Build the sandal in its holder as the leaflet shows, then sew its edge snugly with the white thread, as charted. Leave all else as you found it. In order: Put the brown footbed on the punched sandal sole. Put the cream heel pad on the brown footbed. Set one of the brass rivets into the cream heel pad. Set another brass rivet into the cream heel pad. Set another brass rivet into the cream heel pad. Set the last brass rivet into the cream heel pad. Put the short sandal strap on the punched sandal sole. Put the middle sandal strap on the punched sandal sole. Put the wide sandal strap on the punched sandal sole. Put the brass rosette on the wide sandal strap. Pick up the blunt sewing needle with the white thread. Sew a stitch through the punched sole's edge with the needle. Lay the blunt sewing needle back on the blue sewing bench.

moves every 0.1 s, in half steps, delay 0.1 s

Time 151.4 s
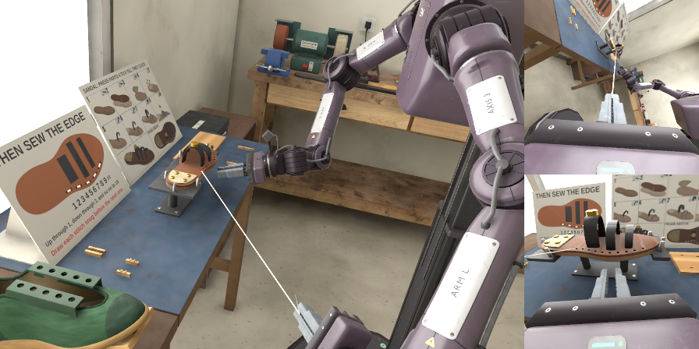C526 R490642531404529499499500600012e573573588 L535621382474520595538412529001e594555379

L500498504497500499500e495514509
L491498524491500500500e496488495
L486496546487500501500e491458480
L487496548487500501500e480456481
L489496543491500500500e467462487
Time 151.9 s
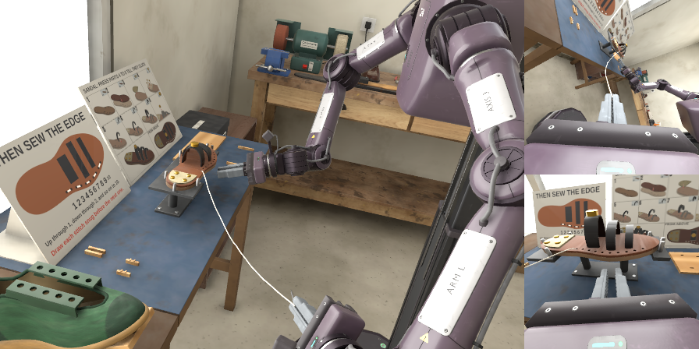C526 R490641530404529499499500600012e573573588 L532621387474526593538414534001e593552377

L489494538492500502500e461458487
L490494536492500502500
L489494534492500502500
L492496535491500500500
L489498547487498500500
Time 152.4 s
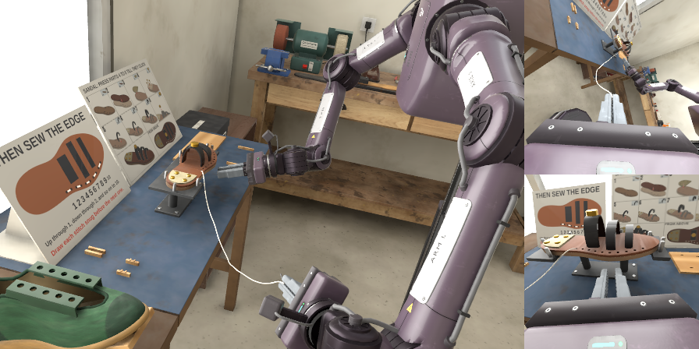C526 R490642531404529499499500600012e573573588 L528620397474533591539417541001e581537373

L483496563480498500500
L478496576476500500500
L474494587473502499500
L471494595471502500500
L468494598471500500500
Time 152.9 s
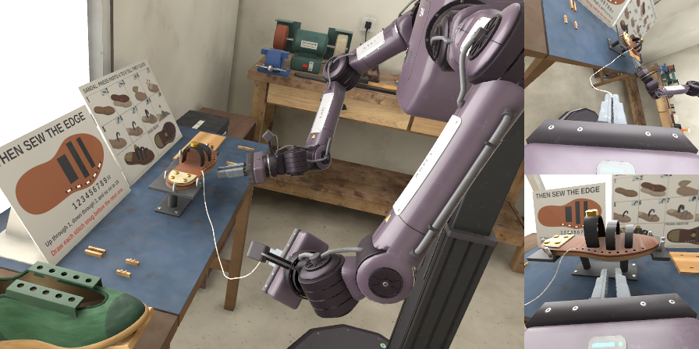C526 R490642531404529499499500600012e573573588 L522619415473548583538426555001e576513373

L468494598471500500500
L470492598471500500500
L469492596471500500500
L468494597474500501500
L469494594474500501500
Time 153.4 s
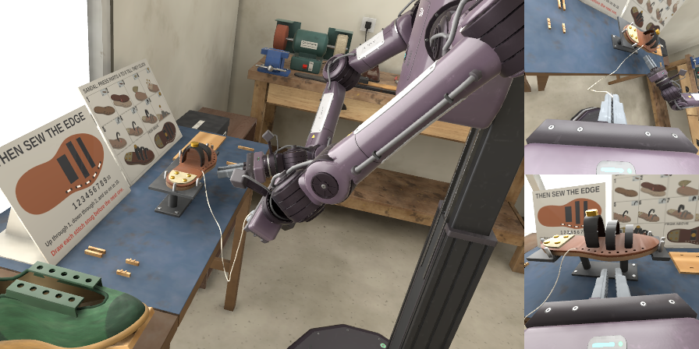C526 R490642531404529499499500600012e573573588 L513618442473569568539444573001e573508375

L471492584474500501500e515646495
L470492578474500501500e501672517
L472492586473500499500
L471492595471500500500
L468492598471500500500
